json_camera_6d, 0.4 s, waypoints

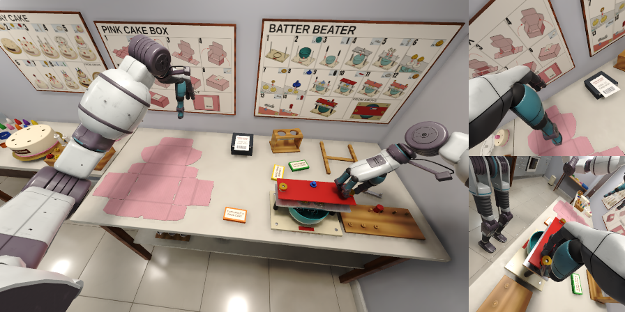R 415 123 644, 1 69 73, -100 1 1, 20, tips 20 37 153, 34 78 154, 9 77 154. L -199 -211 746, 0 68 73, -12 72 -68, 119, tips 21 13 152, 30 -130 154, 6 -130 154. Base. Camera 748, 0 -68 -73
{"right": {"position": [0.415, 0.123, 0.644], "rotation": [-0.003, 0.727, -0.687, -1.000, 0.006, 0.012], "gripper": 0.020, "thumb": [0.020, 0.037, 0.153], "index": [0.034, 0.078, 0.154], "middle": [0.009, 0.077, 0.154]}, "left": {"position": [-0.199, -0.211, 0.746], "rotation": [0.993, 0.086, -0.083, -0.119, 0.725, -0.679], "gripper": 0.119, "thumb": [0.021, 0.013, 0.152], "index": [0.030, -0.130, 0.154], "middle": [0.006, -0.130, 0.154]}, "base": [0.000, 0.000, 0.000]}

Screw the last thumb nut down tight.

{"right": {"position": [0.414, 0.123, 0.644], "rotation": [0.271, 0.703, -0.657, -0.963, 0.203, -0.180], "gripper": 0.024, "thumb": [0.021, 0.034, 0.153], "index": [0.034, 0.080, 0.154], "middle": [0.009, 0.080, 0.154]}, "left": {"position": [-0.200, -0.212, 0.748], "rotation": [0.993, 0.087, -0.082, -0.119, 0.724, -0.680], "gripper": 0.119, "thumb": [0.021, 0.013, 0.152], "index": [0.030, -0.130, 0.154], "middle": [0.006, -0.130, 0.154]}, "base": [0.000, 0.000, 0.000]}
